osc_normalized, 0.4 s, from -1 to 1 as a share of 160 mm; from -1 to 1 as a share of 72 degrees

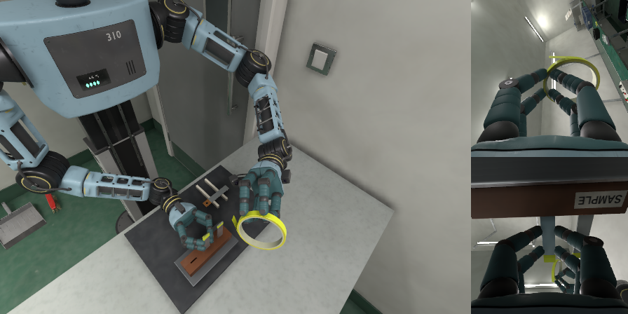R 513 -34 106, 100 0 1, 0 100 3, 14, tips 19 -17 130, 19 13 129, -19 14 129, -19 -15 130. L 623 -2 370, 42 -87 26, 52 -1 -85, 0, tips 19 7 130, 19 -10 130, -19 -12 132, -19 5 130. Base. Camera 713 -178 730, -43 51 -75, 72 70 6

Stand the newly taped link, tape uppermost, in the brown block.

[-0.001, 0.002, -0.003, 0.000, 0.000, 0.000, 1.00, 0.000, -0.079, 0.036, 0.000, 0.131, 0.085, 0.000, 0.134, 0.092, 0.000, -0.144, 0.100, 0.000, 0.000, 0.000, 0.000, 0.000, 0.000, 1.00, 0.000, 0.000, 0.000, 0.000, 0.000, 0.000, 0.000, 0.000, 0.000, 0.000, 0.000, 0.000, 0.000, 0.000, 0.000]
